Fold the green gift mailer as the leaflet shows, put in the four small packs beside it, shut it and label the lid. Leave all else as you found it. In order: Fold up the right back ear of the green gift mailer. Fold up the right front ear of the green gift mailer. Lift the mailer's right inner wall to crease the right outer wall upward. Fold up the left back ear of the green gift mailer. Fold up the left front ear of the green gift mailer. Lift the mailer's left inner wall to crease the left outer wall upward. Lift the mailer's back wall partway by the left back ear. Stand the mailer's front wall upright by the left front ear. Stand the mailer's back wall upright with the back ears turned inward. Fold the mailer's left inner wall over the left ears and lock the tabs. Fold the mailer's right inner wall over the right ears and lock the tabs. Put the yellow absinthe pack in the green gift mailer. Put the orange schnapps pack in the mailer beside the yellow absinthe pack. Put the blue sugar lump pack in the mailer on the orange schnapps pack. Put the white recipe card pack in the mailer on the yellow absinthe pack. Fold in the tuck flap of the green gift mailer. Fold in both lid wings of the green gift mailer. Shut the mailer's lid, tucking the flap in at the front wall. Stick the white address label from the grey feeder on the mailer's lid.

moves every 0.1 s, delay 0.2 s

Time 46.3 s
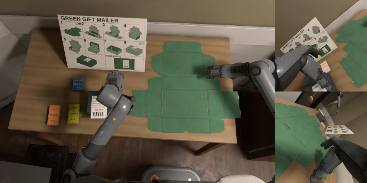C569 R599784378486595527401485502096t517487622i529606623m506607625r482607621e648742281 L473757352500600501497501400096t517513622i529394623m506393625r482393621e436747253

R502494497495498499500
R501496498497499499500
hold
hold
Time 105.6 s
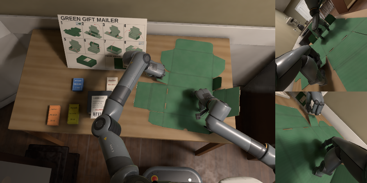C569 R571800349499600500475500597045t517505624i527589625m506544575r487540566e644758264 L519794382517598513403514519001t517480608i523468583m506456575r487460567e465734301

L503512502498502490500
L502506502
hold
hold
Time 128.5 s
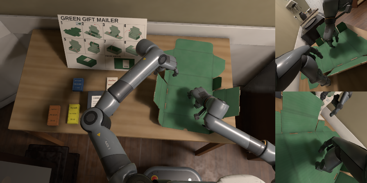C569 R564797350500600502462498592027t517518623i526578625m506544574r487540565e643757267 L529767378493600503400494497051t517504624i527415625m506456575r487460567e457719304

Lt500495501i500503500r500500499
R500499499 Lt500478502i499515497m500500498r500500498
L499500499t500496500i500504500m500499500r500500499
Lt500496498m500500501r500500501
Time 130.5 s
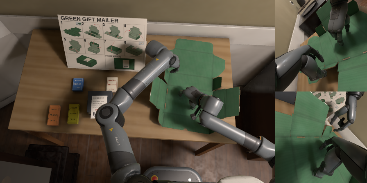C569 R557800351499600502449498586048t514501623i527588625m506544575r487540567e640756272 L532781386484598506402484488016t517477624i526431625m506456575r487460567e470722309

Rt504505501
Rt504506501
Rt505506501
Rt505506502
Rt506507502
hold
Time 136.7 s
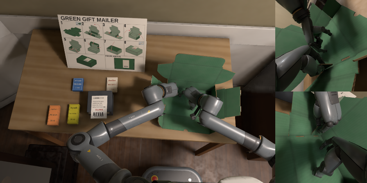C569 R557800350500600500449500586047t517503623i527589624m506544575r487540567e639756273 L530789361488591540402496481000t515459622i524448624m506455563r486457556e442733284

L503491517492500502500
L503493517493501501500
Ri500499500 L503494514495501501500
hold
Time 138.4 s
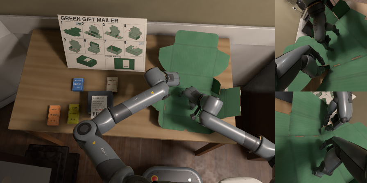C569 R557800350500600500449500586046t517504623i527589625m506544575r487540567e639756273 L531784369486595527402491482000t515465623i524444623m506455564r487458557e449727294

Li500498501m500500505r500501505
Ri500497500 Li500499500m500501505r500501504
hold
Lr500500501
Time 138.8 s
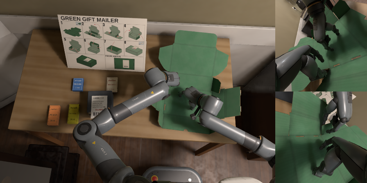C569 R557800350500600500449500586046t517504623i527589625m506544575r487540567e639756273 L531784369486595527402491482017t516477624i525432625m506456572r487459564e449727294

Rt502515500
hold
L500499502
L501494500
Rt502516501 L502484495
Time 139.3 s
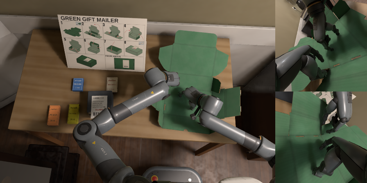C569 R557800350500600500449500586046t517504623i527588625m506544575r487540567e639756273 L531784369486595527402491482016t517477624i526431625m506456575r487460566e449727294

L502472487498499500500
L500471477494497500500
L494483466489496501500e484484491
Ri500498501 L488497458486495501500
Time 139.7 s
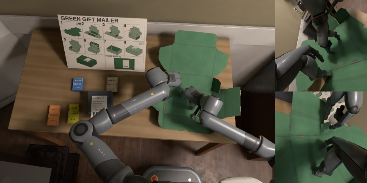C569 R557800350500600500449500586046t517504624i527588625m506544575r487540567e639756273 L532774364486596525402491481016t517477624i526431625m506456575r487460566e446724294

L486503456485494501500
Rt501515500 L486505456484494501500
Ri500499500 L486505456484494500500
L486511459486494500500
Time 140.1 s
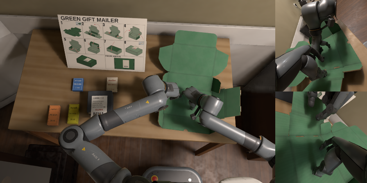C569 R557800350499600500449499586045t517504624i527587626m506544575r487540567e640756273 L527772344484599506404486476016t517476624i526431625m506456575r487460566e439719288

L486522466488495501500
Rt501514500 L489525477491497501500
Ri500499500 L495515491
hold
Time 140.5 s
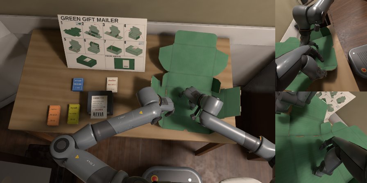C569 R557800350499600500449499586045t517504624i527587625m506544575r487540567e640756273 L521778326484598487406481471016t517476624i526431625m506456575r487460566e432717279

R502518501502500501500i500500499
hold
Ri500501500 L500502503
hold
L501502503
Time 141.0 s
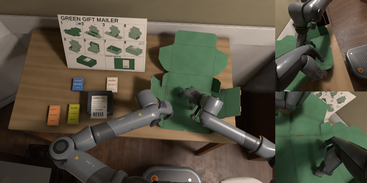C569 R557800350500600500449500586045t517504623i527587625m506544575r487540567e639756273 L521780325484598485406480471016t517476624i526431625m506456575r487460566e432717278

hold
hold
Ri500502500
hold
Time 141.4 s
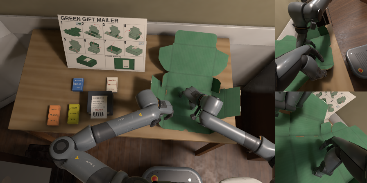C569 R557800350499600500449499586045t517504623i527587625m506544575r487540567e640756273 L521780325484598485406480471016t517476624i526431625m506456575r487460566e432718278

L500502503t500497500i500502500
L499507502t500494500i499505500
Ri500503500 L498514501t500494500
L497517500t500495500i499505500
L497517500t500495500i499505500
L498511501t500495500i499505500
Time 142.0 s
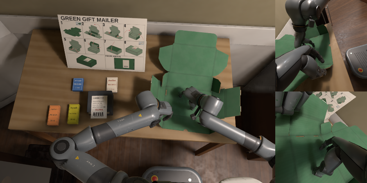C569 R557800350499600500449499586045t517504623i527587625m506544575r487540567e640756273 L520783324484597485406480471009t517471624i525435625m506456575r487460566e432719277

Lt500495500i499506500
L500502503t500494500i499506500
Lt500494500i499506500
Lt500494500i499506500
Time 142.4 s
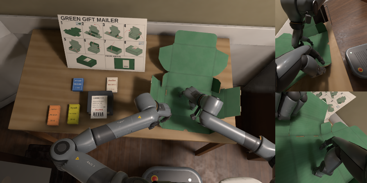C569 R557800350499600500449499586046t517504623i527588625m506544575r487540567e640756273 L520787324484598485406480471000t517466624i525442625m506456575r487460566e432720276

Lt501495498i500505498
Lt502485494i499515493m500500498r500500498
Lt504475488i498524486m500500497r500500497
Lt504473487i498528484
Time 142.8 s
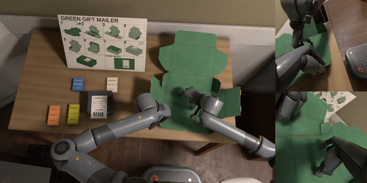C569 R557800350499600500449500586046t517504623i527588625m506544575r487540567e640756273 L520787323484598485406480471000t516463624i524445626m506456575r487460566e432720276

Li498527485m500500497r500500497
Lt505476489m500500497r500500497
L498502504t505477489m500500497
L500501506501500500500m500500497r500500497
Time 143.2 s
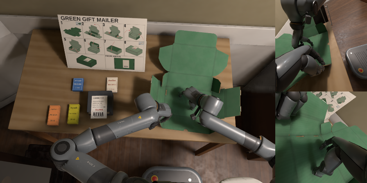C569 R557800350499600500449500586045t517504623i527589625m506544575r487540567e640756273 L520787323484598485406481471000t515459622i524446625m506456571r487460563e432720276

Ri500501499 L501499509
L503496512503500501500m500500497r500499497
Ri500500499 L505494515504500501500
Ri500499500 L507493519506499500500m500500497r500499498
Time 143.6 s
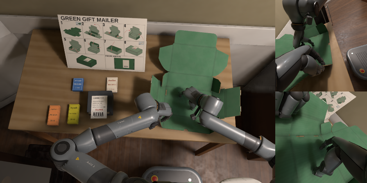C569 R557800350500600500449500586045t517505623i527589625m506544575r487540567e639756273 L521786325485598487406482470000t515459622i524447624m506456568r487460559e432720276

R503518501i500499501 L508492522507497500500
L509493524508494499500
Rt502510501 L510495525509493499500t508476489m500499499r500499499
Rt503507501 L509498525510493499500
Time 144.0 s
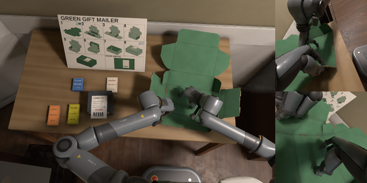C569 R557800351500600500449500586040t516510623i527589625m506544575r487540567e639756273 L523783332485599495407484466000t513459622i524449624m506456564r487458557e433721279

Rt503504501 L506502525510492499500i498521488
Rt504501501 L503507523509492499500
Rt504498501 L502512522508493498500t511475489i499519489e504511499
Rt505496501 L500517520508493498500
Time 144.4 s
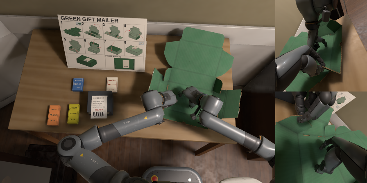C569 R557799351500600501449499586034t515515623i527588625m506544575r487540567e640756273 L527782341487599507412492453000t512459622i524453622m506455564r486458556e436725280

Rt505493501 L499522518507493499500t513476489i499516491
Rt505491501 L498524514505495499500t509476489i498516490
Rt505490500 L497524511503497500500
Rt504488500 L496523507
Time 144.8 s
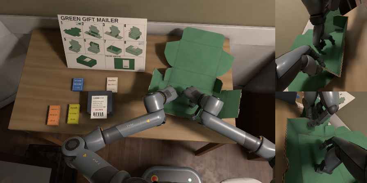C569 R557799351499600502449498586035t516515623i527588625m506544575r487540567e640756273 L529784349489598518417501444000t510457621i523454622m506455564r486458556e438731280

Rt504487500 L496521504499499501500
Rt504486500
Rt504485500 L494516500
Rt504484500 Lt513482493
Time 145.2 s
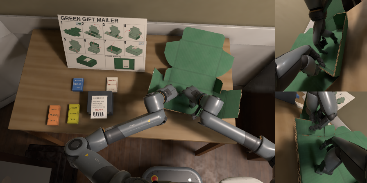C569 R557799351499600502449498586036t517513623i527588625m506544575r487540567e640756273 L529788352490597520418504443000t506454619i523455621m506455563r486458556e440734279

Rt504484500
Rt504483500 L496511500499501502500
L498509503496509503500
Rt504483500 L500507507494516504500
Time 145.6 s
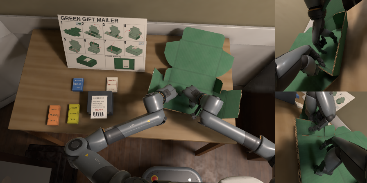C569 R557800352499600502449498586038t517511622i527588625m506544575r487540567e640756273 L529788352491598520418504443000t506453619i523454621m506455563r486458556e440735279

Rt505483500 L499507509497512503500
L497508508501504501500
Rt504484499 L495509507503499500500
L494510507503498500500
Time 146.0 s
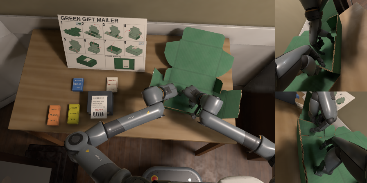C569 R557799352499600502449498586041t518509623i527588625m506544575r487540567e639756273 L530789354491598517410500456000t506455620i523455621m506455564r486458556e440730284

Rt503485499 L494511507502499501500
L494511507t514479491
L495510505
hold
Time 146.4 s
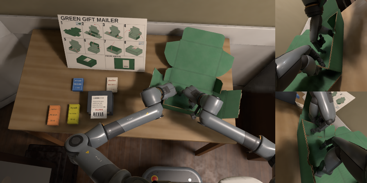C569 R557799352499600502449498586044t518506623i527588625m506544575r487540567e639756273 L529791356492598520411502454000t505457621i523455621m506455564r486458556e440732283

Rt502489498
Rt501490498 Lt514477490i499515492
R503516496t500495500i500498500
R503500497t498505501i499493500
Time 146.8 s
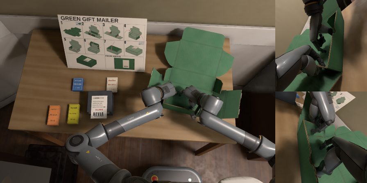C569 R557800351499600501449498586046t519504623i527588625m506544575r487540567e639756273 L529792357492598520411502454000t506457621i523455621m506455564r486458556e441732283

R503481497t498511502i499489500
R502462501i499489500
R503455502501499500500t499509500i499488500
R511459506499496498500t500507500i499490500
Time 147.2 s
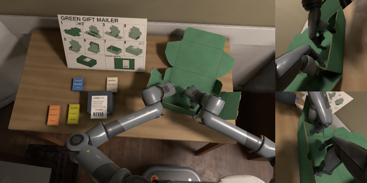C569 R558794350499600501449498586036t517510624i527580625m506544575r487540567e641756273 L528792357492598520411502454000t506457621i523456621m506455564r486458556e441732283

R520466512497493497500t500507500i500494500 L498506499500500501500
R530478517495490496500t500508500i500497500
R537488520494487495500t500504499i499492498
R540492522494486495500t501520495i498477492m500500497r500500497
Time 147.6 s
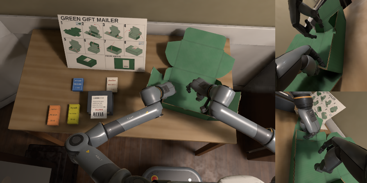C569 R564778354502600499443502582021t517519624i526570625m506544575r487540567e645749278 L528792357492598520411503454000t506457621i523456621m506455564r486458556e441732283

R539493523494486495500t500502500i500501500m500500501r500499500
R539494523494487495500m500500501r500500501
R539496522494487495500
R535506517495489496500
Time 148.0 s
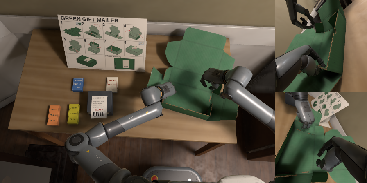C569 R581774363510599492428513568005t517530622i525559623m506544574r487540566e650738282 L528792357492598520411503454000t506457621i523456621m506455564r486458556e441732283

R529516512496491496500
R517515506
R506506502499498499500 Lt514477489i499513492
hold
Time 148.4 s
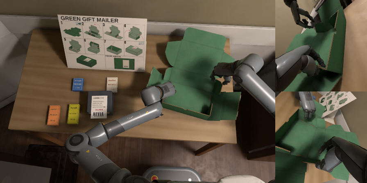C569 R595777369517598487420522556015t517524624i525568625m506544575r487540567e651732286 L528792357492598520411503454000t506457621i523456621m506455564r486458556e441732283

hold
hold
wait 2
R499500499
hold
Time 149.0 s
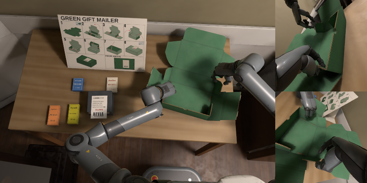C569 R596778369518597487419522555015t517524624i525568625m506544575r487540567e651732286 L528792357492598520412503454000t506457620i523456621m506455564r486458556e441732283

hold
hold
R500509498500501500500t500507500i500496500
R501517495500503500500
R502521493500503500500i500495500
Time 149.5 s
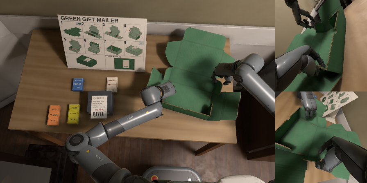C569 R596777368518597487419522555015t517524624i525568625m506544575r487540567e651732286 L528792357492598520412503454000t506457620i523456621m506455564r486458556e441732283

R501521493500502500500t501500500i500495500
R501513496i499495500
R500505499500501500500i500495500
Ri500495500
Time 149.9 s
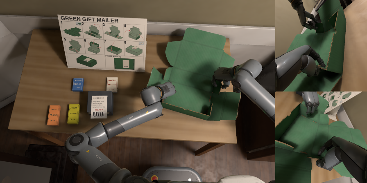C569 R596785366517597486422522558007t517530624i525563625m506544575r487540567e652736283 L528792357492598520411503454000t506457620i523456621m506455564r486458556e441732283

Ri500495500 Lt514476489i499512493
Ri500495500
Ri500495500
Rt500502500i500495500
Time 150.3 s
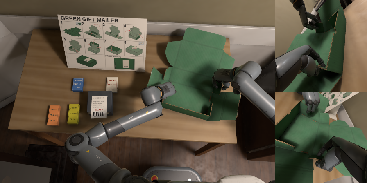C569 R597786365517597486422522559007t517527624i524557625m506544575r487540567e652736282 L528792357492598520411503454000t506457620i523455621m506455564r486458556e441732283

Rt500510498i499493497m500500499r500500499
Rt500504500i500497500m500500499
R500500500t500506499i499494498
R499501499501500500500t502514496i499483493m500500498r500500498
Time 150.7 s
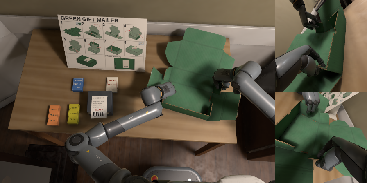C569 R597786365517597486422522559002t517529624i524552625m506544575r487540567e652736282 L528792357492598520411503454000t506457620i523455621m506455564r486458556e441732283

R497502497502500499500t503524491i498473486m500500497r500500497
R496501494504500498500t504526489i498472484m500500497
R495501491506500497500t504524490i498473484m500500497r500500497
R493501488509500497500m500500497r500500497
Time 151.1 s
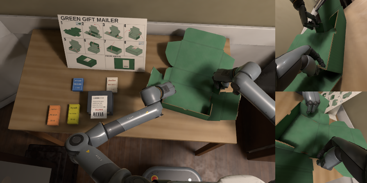C569 R596786365517598488422521559000t516534623i524549624m506544573r487540565e652736282 L528792357492598520412503453000t506456620i523455621m506455564r486458556e441732283

R491502485510500497500m500500497e510502484
R490504483511500496500m500500497r500500497
R489506483511500496500
R489509484511499496500m500500497r500501497
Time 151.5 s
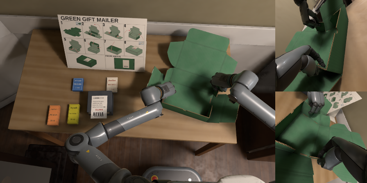C569 R593786361521598500423517562000t515536622i524548624m506544569r487541561e656737276 L528792357492598520411503454000t506456620i523455621m506455564r486458556e441732283

R490512485510499496500
R492514486510500497500
R494515487510500497500t506524490i498476486m500501498r500501499
R496515489508500497500
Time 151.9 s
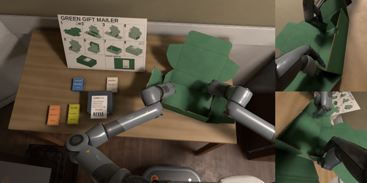C569 R589787355527595517424510564000t515535622i523547623m506544566r487541558e658741269 L528792357492598520411503454000t506456620i523455621m506455564r486458556e441732283

R498515492504500498500
R499514496
R500512498500499500500t507526489i498478487r500501499
hold
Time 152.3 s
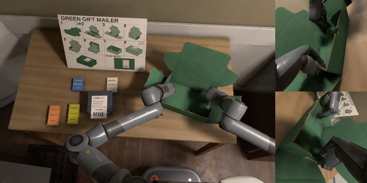C569 R587790350531591529424505565000t515534622i523545623m506545564r487542557e658745263 L528792357493598520411503454000t506456620i523455621m506455564r486458556e441732283

hold
hold
R501506499498504500500
R501506496497507500500
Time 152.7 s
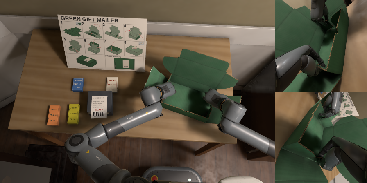C569 R587792349530590530424504565000t515533622i523545623m506545564r486543556e658746261 L528792357493598520411503454000t506456620i523455621m506455564r486458556e441732283

R500508494498505500500
R500509494500501499500 Lt514476489i499511494
R500507495
hold
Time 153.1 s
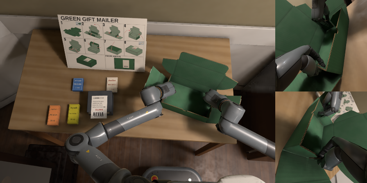C569 R587793348532591527428505569000t514534622i523545623m506545564r486543556e657748261 L528792357493598520411503454000t506456620i523455621m506455564r486458556e441732283

hold
hold
R501506500499499500500t509526490 L498506498500499502500
R501506502499497500500 L498506496500498502500
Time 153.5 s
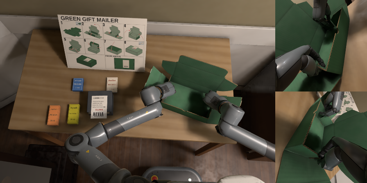C569 R587793347532590528428504569000t514534622i523545623m506545564r486543556e657748260 L528792357493598520411503454000t506456620i523455621m506455564r486458556e441732283

R502505504499495500500 L498506493500497502500
R502506507499494500500 L497506491500496501500
R502506509499492499500 L497506491500495502500
R502506510498491499500 L497507490500495502500
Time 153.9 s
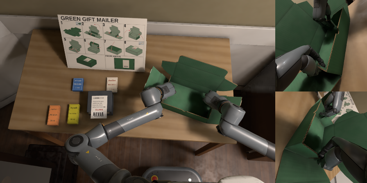C569 R587793348531590530425504566000t515534622i523545623m506545564r486543556e658747260 L528792356492598520413503451000t506455620i523454621m506455564r486458556e440733282

R502506511498491500500 L498507489499494502500
R502506512499491500500 L498507489499494502500
R502506511499491499500 L499507489500494502500
R502506510499491499500 L498507490500494502500
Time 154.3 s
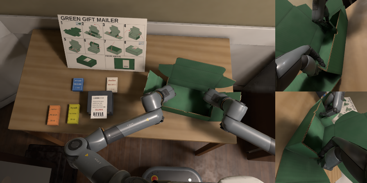C569 R587793351527591532418505557000t515534623i523545623m506545564r486543556e659743263 L528792353491598520417503445000t506455620i523454621m506455564r486458556e439735279

R502506510499493500500 L499507491499495502500
R502506508499495500500t509527489 L499507493499497502500
R502506505499497500500 L498507495
R502506503 L498507497499499502500
